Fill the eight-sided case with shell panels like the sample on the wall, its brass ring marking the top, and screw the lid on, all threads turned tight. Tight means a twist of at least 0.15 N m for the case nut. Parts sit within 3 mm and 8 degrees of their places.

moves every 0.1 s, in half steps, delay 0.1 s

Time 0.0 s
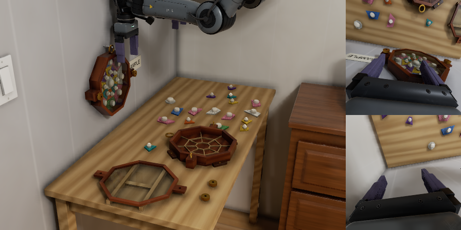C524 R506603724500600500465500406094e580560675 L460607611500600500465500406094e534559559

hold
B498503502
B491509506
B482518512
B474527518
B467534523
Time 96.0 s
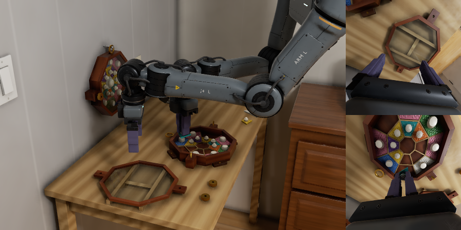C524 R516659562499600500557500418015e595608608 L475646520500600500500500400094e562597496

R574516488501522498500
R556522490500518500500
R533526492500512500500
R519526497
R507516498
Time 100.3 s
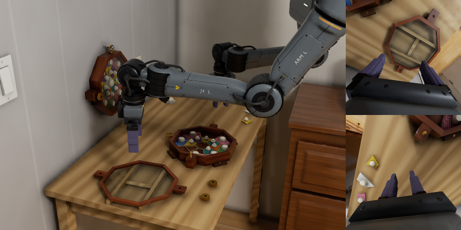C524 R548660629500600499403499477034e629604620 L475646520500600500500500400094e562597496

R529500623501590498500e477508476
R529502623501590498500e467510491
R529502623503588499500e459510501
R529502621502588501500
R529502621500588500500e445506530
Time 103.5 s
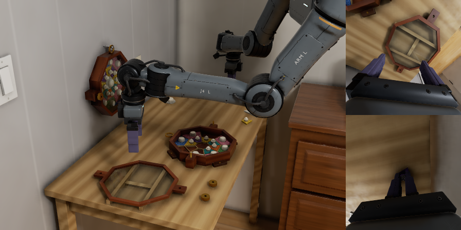C524 R569675717500600500538500593015e581600637 L475646520500600500500500400094e562597496

R500468500
R498452493498496499500
R495444481498490499500
R486448460500482500500
R477460433500470500500e583520470
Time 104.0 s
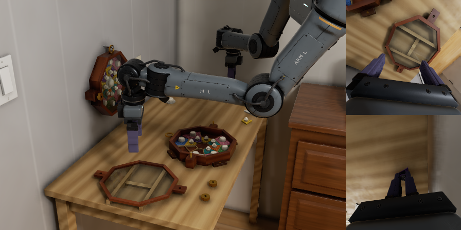C524 R568663714500600501533499594015e593603636 L475646520500600500500500400094e562597496

R469476406497460501500e582520451
R465492387497452501500
R461500381497448501500
R459500381498446499500
R459500381498446499500
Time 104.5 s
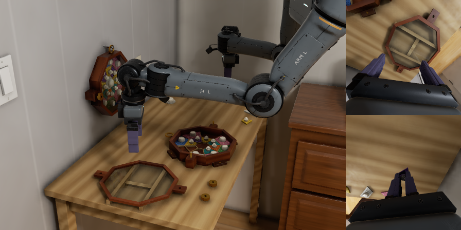C524 R560659690500600501496499600015e609607624 L475646520500600500500500400094e562597496

R459502381497446501500
R459500381499446502500
R459500381500446500500
R461500381498446499500
R460500383497446501500
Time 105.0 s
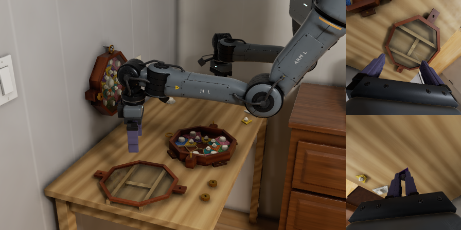C524 R549659656501600501446500584015e622606617 L475646520500600500500500400094e562597496

R458500382499446502500
R459500381499448502500
R460500383500448500500
R458500382498446499500
R457498382497446501500
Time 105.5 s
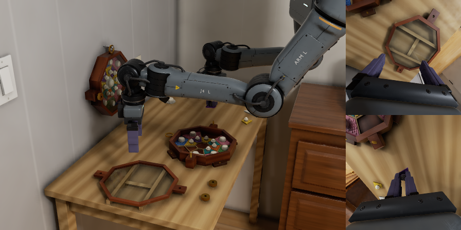C524 R537659620500600501409500542015e621606622 L475646520500600500500500400094e562597496

R457498380497446501500
R458500382500446500500
R458500384500446500500
R459502387497448501500
R462504390497452501500
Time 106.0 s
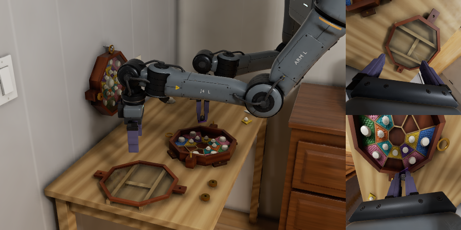C524 R527659590500600501400500497015e608608621 L475646520500600500500500400094e562597496

R467510405500458500500
R472518424500466500500
R479524449499476502500
R490526470499486502500
R496522488500494500500
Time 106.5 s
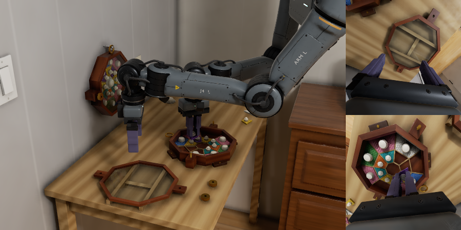C524 R519663566500600500408500461015e596608609 L475646519500600500500500400094e562597496

R497510497500498500500
hold
hold
hold
R498514499492498514500
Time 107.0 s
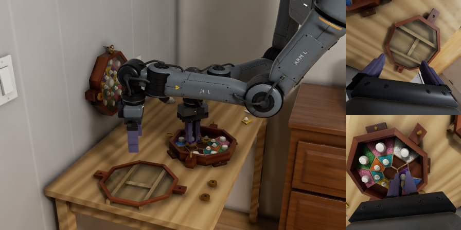C524 R518666565500600500409500458015e596608607 L475646520500600500500500400094e562597496

R497526497487496527500
R504526500492498520500
R504520501
R499512502500500500500
R502508501502500494500
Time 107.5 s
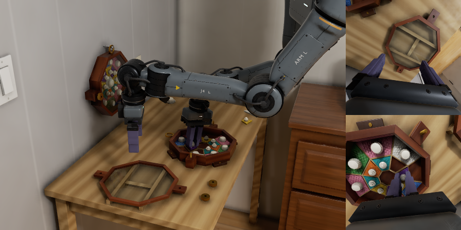C524 R518672564487599494411486457015e606608603 L475646520500600500500500400094e562597496

R504508501506500485500
R500508500511500477500
R498504499509500482500
hold
hold
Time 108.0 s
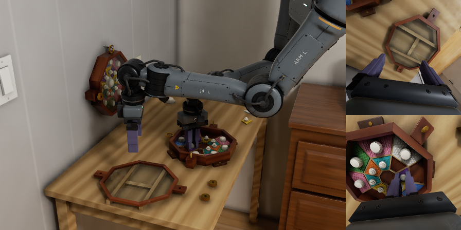C524 R518673565500600501410501457015e597608604 L474645520500600500500500400094e562597496

hold
R500500500500500500510
R500500500500500500509
hold
hold
R500496500
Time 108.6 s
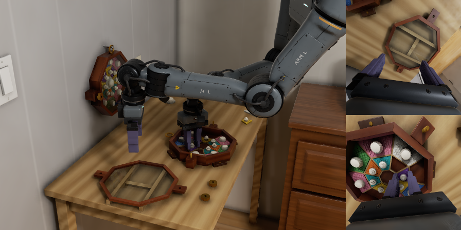C524 R519673565500600500410500457025e597608603 L475646520500600500500500400094e562597496

R501478498
R499458502500500500520
R496450516
R494456532500502500500
R489470554
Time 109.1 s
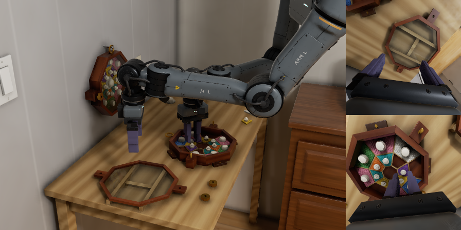C524 R518665566500600500410500457024e596608607 L475646520500600500500500400094e562597496

R485484576498504499500
R481492598500506500500
R478498610500506500500
R478500616500506500500
R478502616501506498500
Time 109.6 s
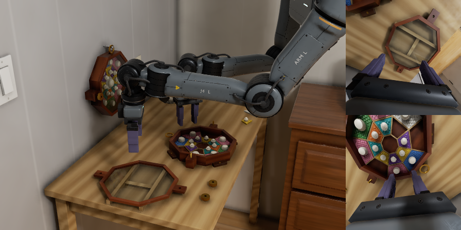C524 R513660592500600499408500461044e600608612 L475646520500600500500500400094e562597496

R477500613503506499500
R476500615502506501500
R478500616
R478500614500506500500
R476500615502506501500
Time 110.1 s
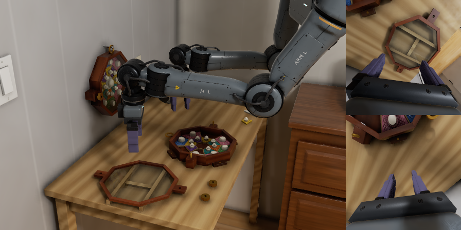C524 R507661621500600499406500465044e596608612 L475646520500600500500500400094e562597496

R476500615502506501500
R478498616502506501500
R478500614502506501500
R479504608500506500500
R480508600500506500500
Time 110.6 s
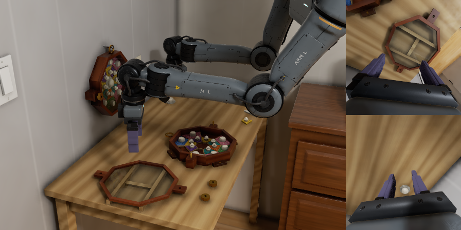C524 R501661653500600500404500471044e583605618 L475646520500600500500500400094e562597496

R483512581502504501500
R488514562
R493516538502502501500
R496516520
R497510507
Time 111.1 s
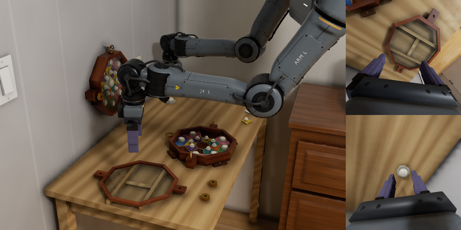C524 R497664674500600500403500475044e572601625 L475646520500600500500500400094e562597496

hold
R502500501500500500500
hold
R500504500
R500522500
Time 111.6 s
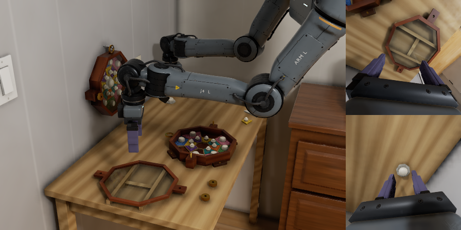C524 R497665675500600500403500475044e571600626 L475646520500600500500500400094e562597496

R501538503
R502542501500498500500
R500534500500498500460
R500518500500500500460
R500506500500500500460
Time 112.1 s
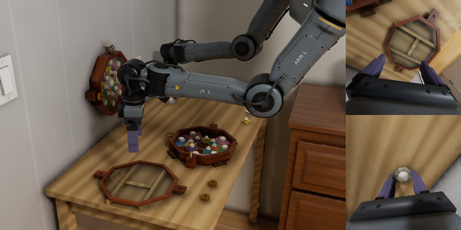C524 R497674675500600500403500474044e569599626 L475646520500600500500500400094e562597496

hold
hold
R500498500500500500465
hold
hold
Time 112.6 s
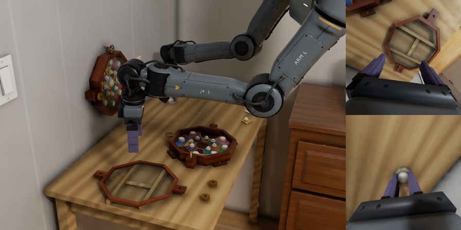C524 R497675675500600500403500474026e569599626 L475646520500600500500500400094e562597496

R500498500
R500480500
R501458498
R504448484
R509446467
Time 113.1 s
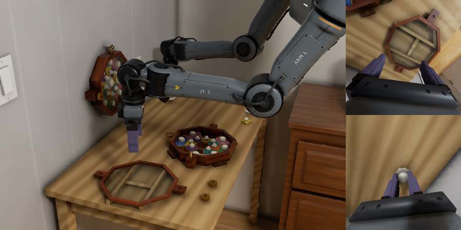C524 R497668675500600500403500474026e571600625 L475646520500600500500500400094e562597496

R517454440500498500500
R525466415500496500500
R532482392500494500500
R535496378499494497500
R538502373499494497500
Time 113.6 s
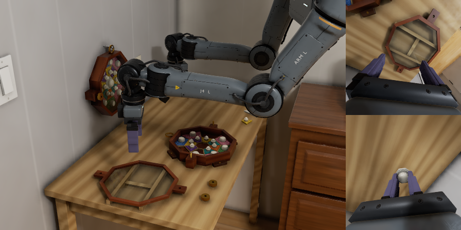C524 R504659653499600501404500471026e584606619 L475646520500600500500500400094e562597496

R538502373498494499500
R538502373498494499500
R536500372500494500500
R535500374500494500500
R537502375498494499500
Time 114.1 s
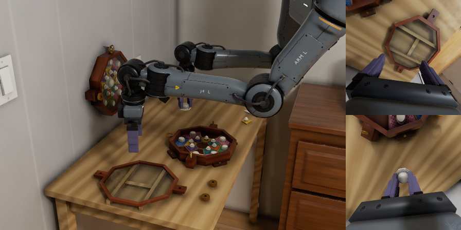C524 R514659617500600501406500465026e601608615 L475646520500600500500500400094e562597496

R538502373498494499500
R535502374498496499500
R534504382500496500500
R530506391500494500500
R525514411
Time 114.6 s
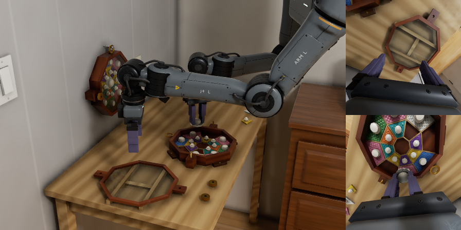C524 R525660580500600501408500460026e605608617 L475646520500600500500500400094e562597496

R518522432498496499500
R511526455
R507526477
R502516490
R501506498
